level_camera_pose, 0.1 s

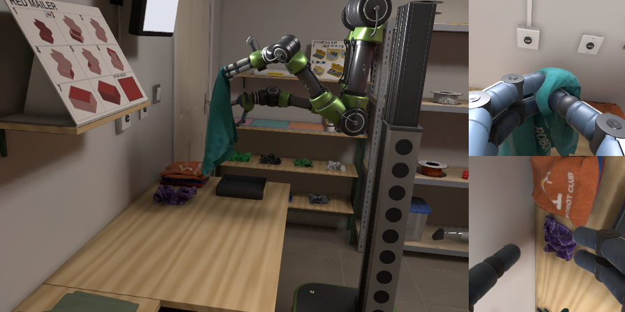R -10 374 1997, -67 72 -18, 73 69 2, 46, tips 0 -32 145, 12 31 146, -12 31 146. L -15 118 1587, -90 41 15, 15 -3 99, 0, tips 0 5 146, 12 -9 146, -12 -8 147. Base. Camera 678, 1 27 96, 100 -4 0
R498594749433572482573569502046t500500500i500500500m500500500 L496529647410541515515497599000t500500500i500500500m500500500 B500500500

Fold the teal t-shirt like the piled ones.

R498593749433572482573569502047t500499500 Lt500477486i500515493m500520490
